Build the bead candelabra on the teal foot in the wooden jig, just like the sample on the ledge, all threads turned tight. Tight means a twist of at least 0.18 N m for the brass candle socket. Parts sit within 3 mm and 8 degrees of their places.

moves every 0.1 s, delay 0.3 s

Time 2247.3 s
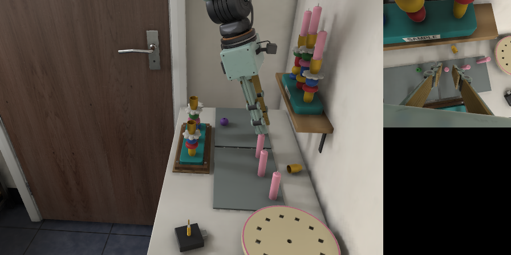C533 R549616436532594489467500406036e449456399

R501530500
R501533500
R500522500
R500510500
hold
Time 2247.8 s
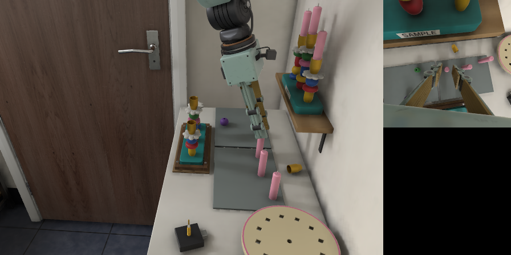C533 R550624436532594488467499406036e452462401

hold
R500499500500500500478
hold
hold
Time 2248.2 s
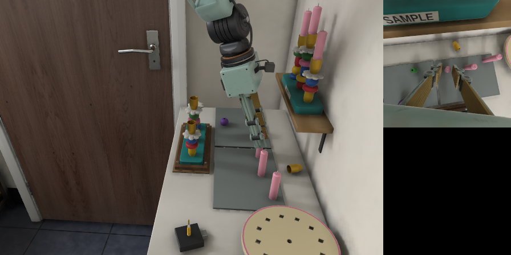C533 R550628436532594488467500406036e453464401

hold
hold
hold
hold
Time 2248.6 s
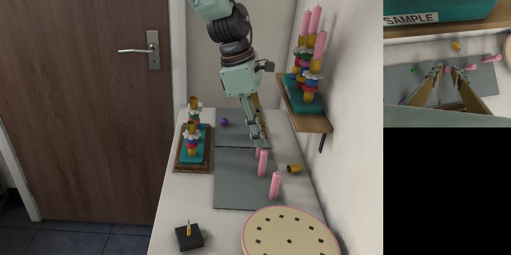C533 R550628436532594488467500406019e453464401

R500500500500500500493
R500500500500500500504
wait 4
R500491500
R500484500
R499490500
R500504500
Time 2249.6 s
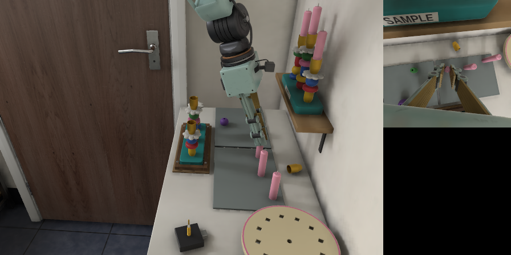C533 R550627436533594488467500406018e452463401

R501512500
R500510500
R500506500
hold
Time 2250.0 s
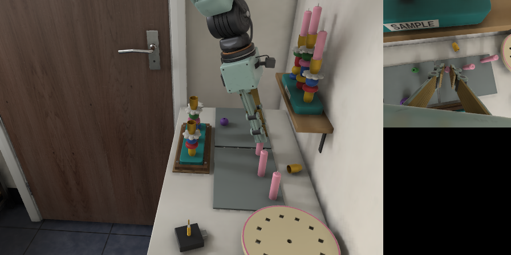C533 R550626436532594488467500406018e452463401

hold
hold
R500501500500500500511
hold
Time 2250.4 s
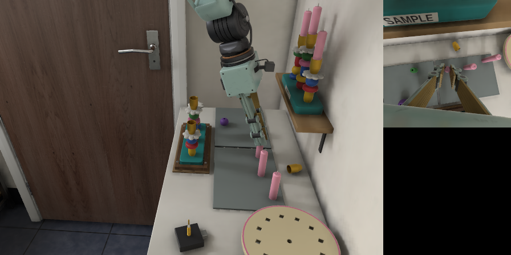C533 R550628436532594488467500406018e453464401

hold
hold
hold
hold
hold
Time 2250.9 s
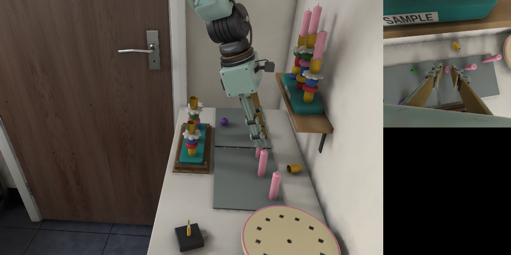C533 R550628436532594488467500406030e453464401

hold
hold
hold
hold
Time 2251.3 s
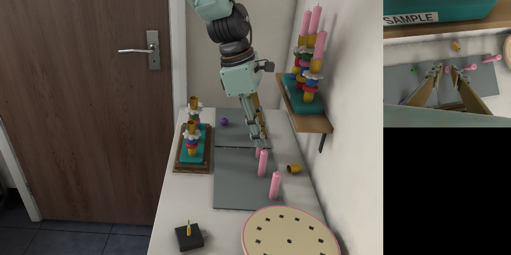C533 R550628436532594488467500406030e453464401

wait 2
R500483500
R500467500500500500506
R499466500
R499480501
R500494500
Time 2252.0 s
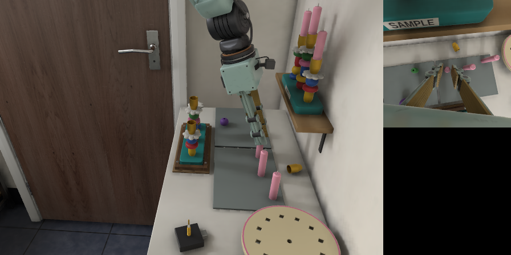C533 R550621436533594488467500406030e451460400

R500497500
hold
hold
hold
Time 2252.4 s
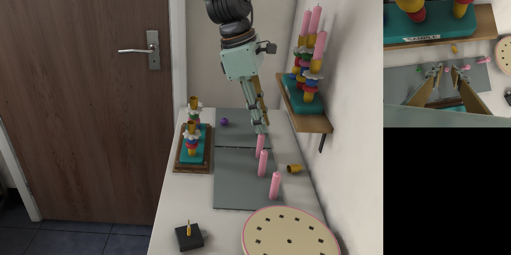C533 R549616436532594489467500406036e449456399

hold
R500515500
R500530500
R501533500
R500523500
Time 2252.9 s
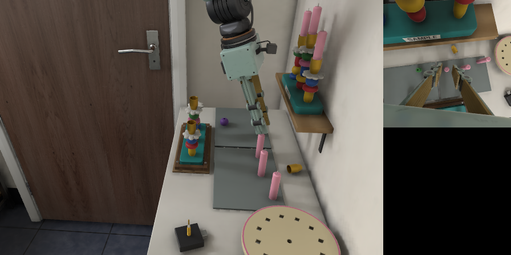C533 R549617436532594488467500406036e449458399

R500510500
hold
hold
R500499500501500500478
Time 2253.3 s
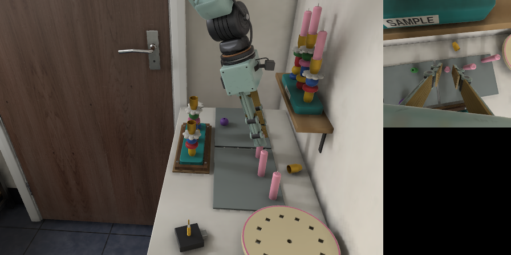C533 R550628436532594488467500406036e453464402

hold
hold
hold
hold
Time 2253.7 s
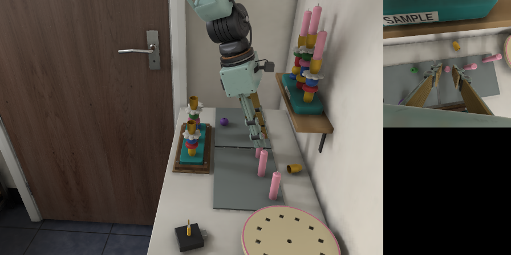C533 R550628436532594489467501406032e453464401

hold
hold
R500500500500500500493
R500500500500500500504
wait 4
R500491500
R500484500
R499490500
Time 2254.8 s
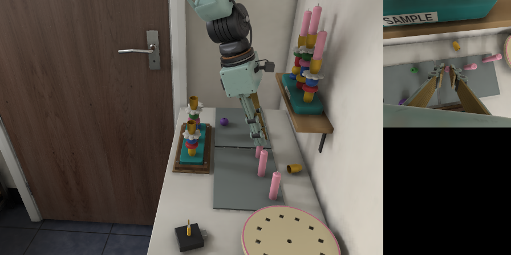C533 R550628436532594489467500406019e453464401

R500504500
R501512500
R500510500
R500506500
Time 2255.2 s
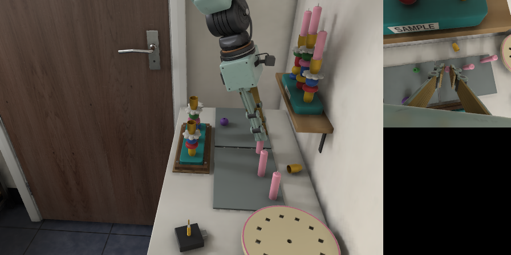C533 R549624436532594489467501406019e452462400

hold
hold
R500500500500500500511
hold
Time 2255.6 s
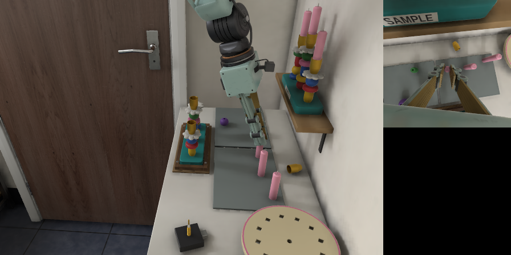C533 R550628436532594489467501406019e453464401

hold
hold
hold
hold
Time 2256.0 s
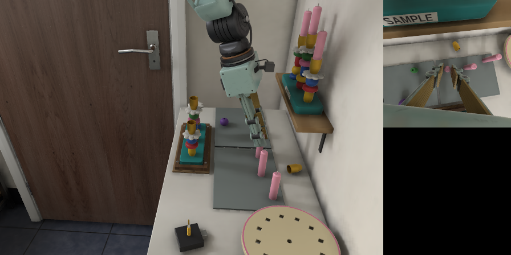C533 R550628436532594489467500406030e453464401

R500483500
R499468500500500500506
R499467500
R500481500
R500493500499500501500
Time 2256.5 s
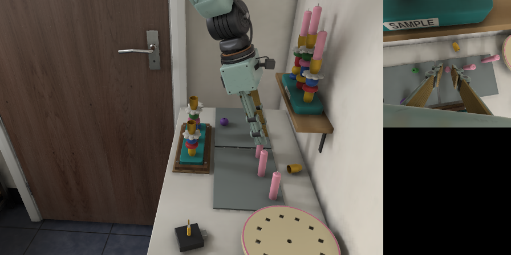C533 R549621436533594489467501406030e450459400

R500496499
hold
hold
hold
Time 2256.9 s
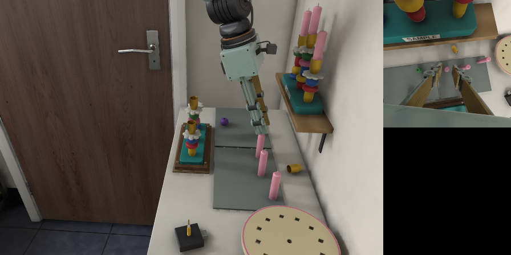C533 R549616436532594489467500406036e449456399

hold
R500515500
R500530500
R501533500
R500522500
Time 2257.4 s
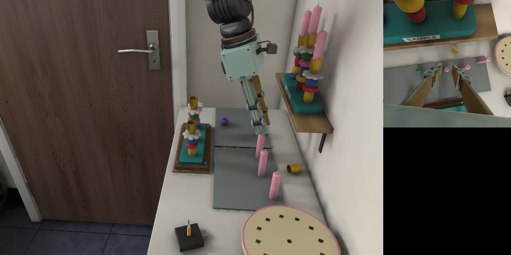C533 R549617436532594489467500406036e450458399

R500510501
hold
hold
R500499499500500500478
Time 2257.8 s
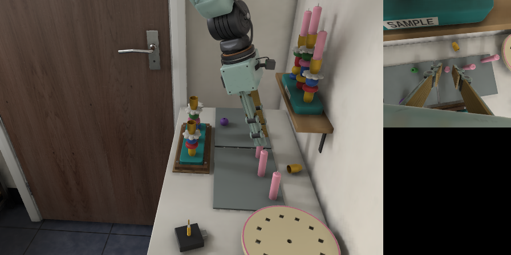C533 R550627436532594488467500406036e453464401

hold
R500500500
hold
hold
